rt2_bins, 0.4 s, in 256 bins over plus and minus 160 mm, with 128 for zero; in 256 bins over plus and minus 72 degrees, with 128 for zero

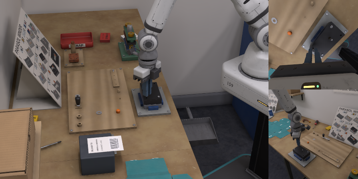R 414 -241 75, 0 0 -100, -97 -23 0, 8. Base. Camera 1316 889 1020, -50 -67 -54, -80 60 0

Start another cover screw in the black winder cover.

0 128 128 123 128 128 128 239 128 128 128
